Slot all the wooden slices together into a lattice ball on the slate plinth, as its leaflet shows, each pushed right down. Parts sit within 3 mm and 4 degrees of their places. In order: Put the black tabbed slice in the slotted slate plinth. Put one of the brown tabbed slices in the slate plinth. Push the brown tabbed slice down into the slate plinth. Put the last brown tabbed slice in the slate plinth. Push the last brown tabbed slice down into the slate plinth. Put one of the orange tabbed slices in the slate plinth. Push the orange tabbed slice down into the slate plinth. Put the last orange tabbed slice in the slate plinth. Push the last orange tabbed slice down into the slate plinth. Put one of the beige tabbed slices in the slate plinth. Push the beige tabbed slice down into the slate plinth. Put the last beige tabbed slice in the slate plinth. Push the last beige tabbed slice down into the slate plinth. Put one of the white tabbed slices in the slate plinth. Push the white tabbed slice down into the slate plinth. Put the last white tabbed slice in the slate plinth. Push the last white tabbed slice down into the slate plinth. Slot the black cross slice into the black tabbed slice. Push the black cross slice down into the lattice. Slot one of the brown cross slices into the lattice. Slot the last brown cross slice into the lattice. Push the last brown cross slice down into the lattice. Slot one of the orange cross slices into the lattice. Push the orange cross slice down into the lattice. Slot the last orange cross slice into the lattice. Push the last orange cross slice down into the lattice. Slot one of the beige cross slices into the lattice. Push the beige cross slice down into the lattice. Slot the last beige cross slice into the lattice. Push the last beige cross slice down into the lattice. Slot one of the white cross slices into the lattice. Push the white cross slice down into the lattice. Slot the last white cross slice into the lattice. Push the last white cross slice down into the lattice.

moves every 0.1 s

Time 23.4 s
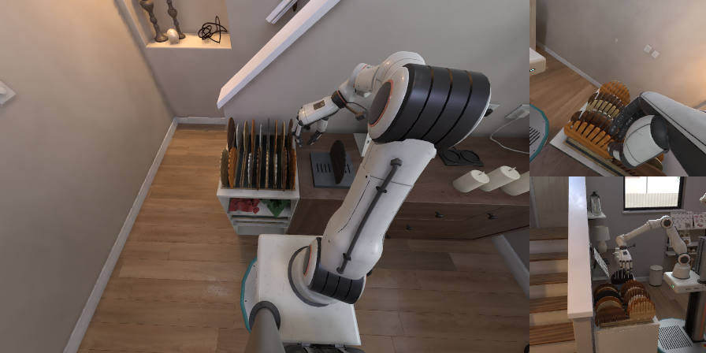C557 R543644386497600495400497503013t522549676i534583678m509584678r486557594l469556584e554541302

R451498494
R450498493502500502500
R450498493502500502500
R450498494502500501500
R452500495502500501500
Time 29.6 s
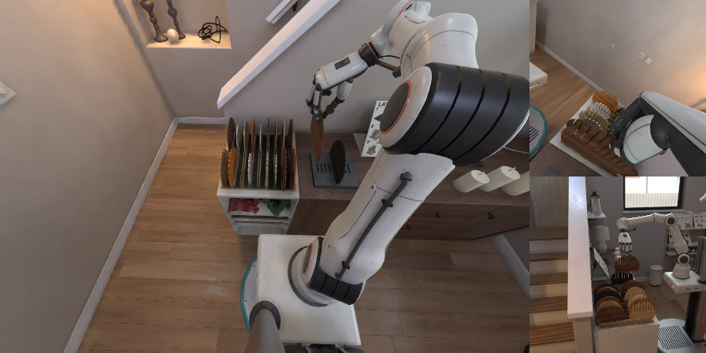C557 R557609387499600500400499503000t521555676i534576678m509576678r486560580l469559572e555538295

R553502505
R553503504500500498500
R552504504
R549505504
R530504502499500498500
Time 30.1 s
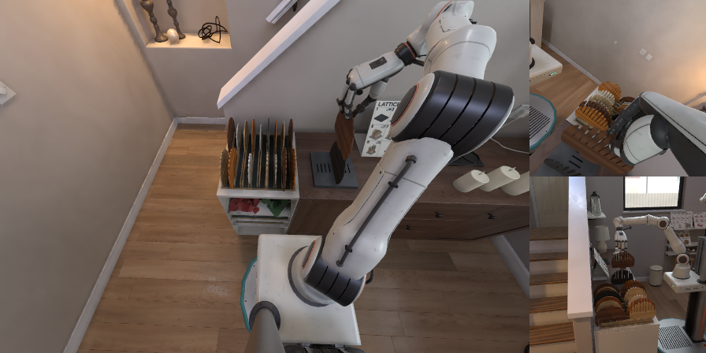C557 R585610391500600500400500503000t521555676i534576678m509576678r486560580l469559572e567546305

R510502500
hold
R499499499
hold
hold
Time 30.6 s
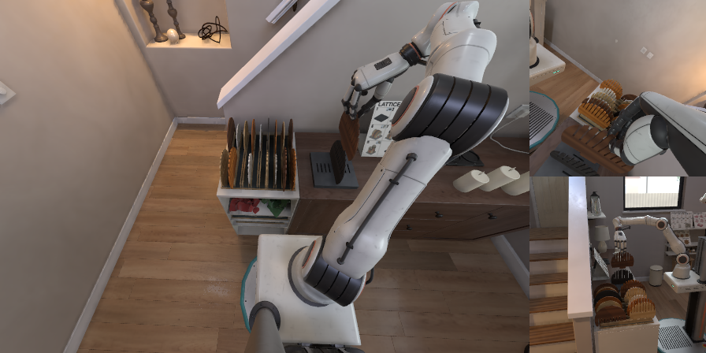C557 R588611391501600499400501503000t521555676i534576678m509576678r486560580l469559572e568547307

hold
R499499499
hold
hold
hold
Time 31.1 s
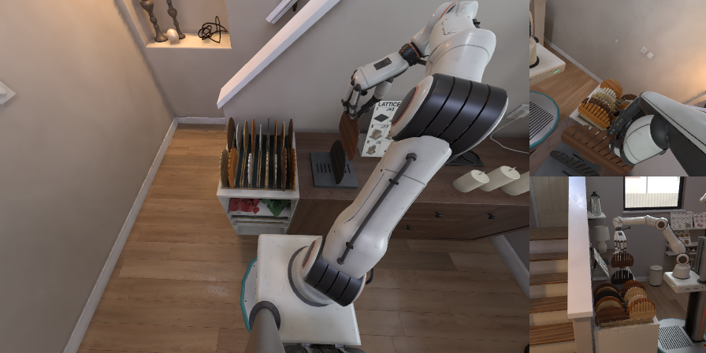C557 R587611391501600499400502503000t521555676i534576678m509576678r486560580l469559572e568547307

R498516498501500501500
R496534497501501502500
R497542497
R499542498501501501500
R500542498
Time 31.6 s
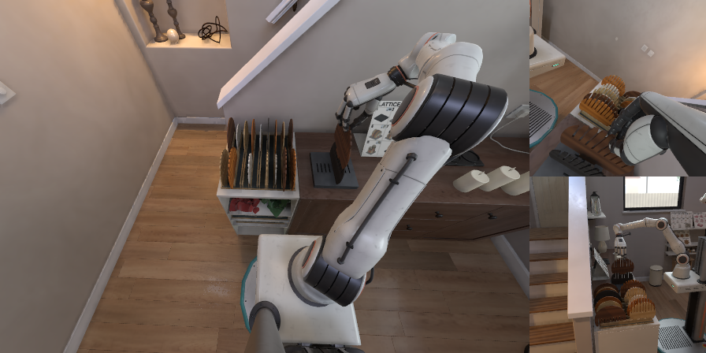C557 R586628391499600500400499505000t521555676i534576678m509576678r486560580l469559572e569548307

R501540498
R501540499
R501537499
R500528498
R500518498
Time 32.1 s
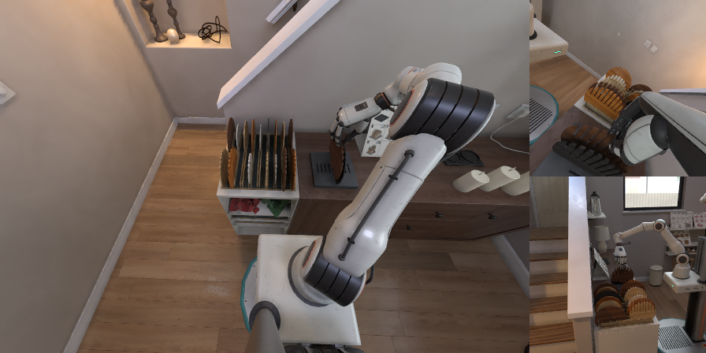C557 R587649390499600500400499505000t521555676i534576678m509576678r486560580l469559572e571551311

R499513499
R500511499
R500506499
hold
R499498499500500500500
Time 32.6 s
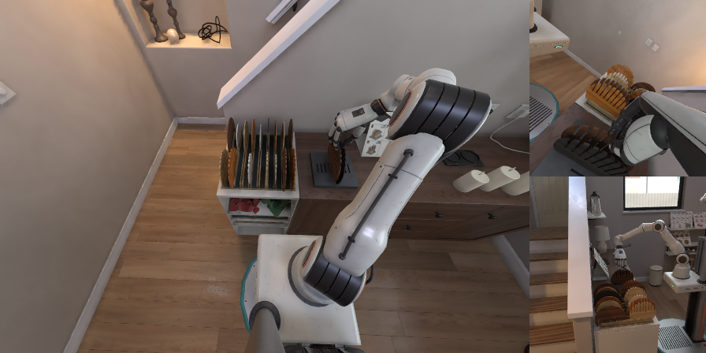C557 R587654390499600500400499505000t521555676i534576678m509576678r486560580l469559572e572552312

hold
hold
R499500499t503511497i498493497m500494497r499501499
R498500500
hold
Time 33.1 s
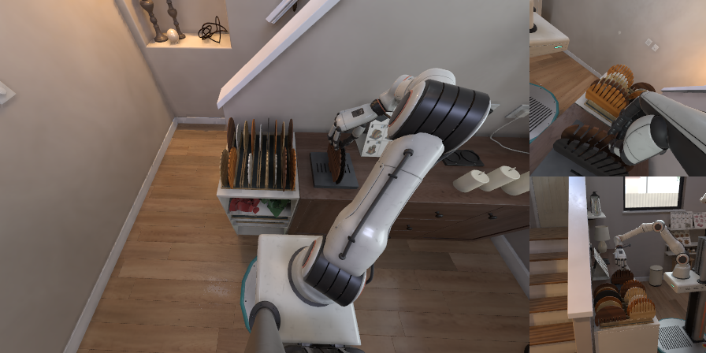C557 R586654391499600500400499505000t522555676i534576678m509576677r485560579l469559572e572552312

R498499500
hold
hold
hold
R500499499500499499500
